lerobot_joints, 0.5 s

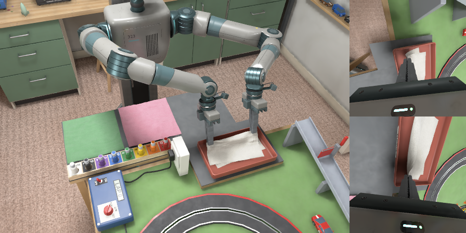R joints 110 -6 -115 80 -87 65 -4, 672 136 63, 36 0 -93, 93 -1 36, 2. L joints 85 56 -79 105 73 -83 -41, 674 349 61, 35 -1 -94, 94 0 35, 2. Torso joints 558. Camera 1376 -290 1130, -62 23 -75, 33 94 1
{"right_j1.pos": 110.1, "right_j2.pos": -5.7, "right_j3.pos": -115.4, "right_j4.pos": 80.4, "right_j5.pos": -86.7, "right_j6.pos": 64.9, "right_j7.pos": -3.9, "right_grip.pos": 2, "left_j1.pos": 84.6, "left_j2.pos": 56.4, "left_j3.pos": -79.4, "left_j4.pos": 105.4, "left_j5.pos": 73.4, "left_j6.pos": -82.7, "left_j7.pos": -41.4, "left_grip.pos": 2, "t1.pos": 558.0}

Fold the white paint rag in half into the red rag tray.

{"right_j1.pos": 113.0, "right_j2.pos": -5.0, "right_j3.pos": -110.7, "right_j4.pos": 74.8, "right_j5.pos": -79.2, "right_j6.pos": 71.3, "right_j7.pos": -12.5, "right_grip.pos": 0, "left_j1.pos": 91.7, "left_j2.pos": 53.4, "left_j3.pos": -78.5, "left_j4.pos": 99.9, "left_j5.pos": 80.6, "left_j6.pos": -90.2, "left_j7.pos": -44.6, "left_grip.pos": 1, "t1.pos": 556.5}
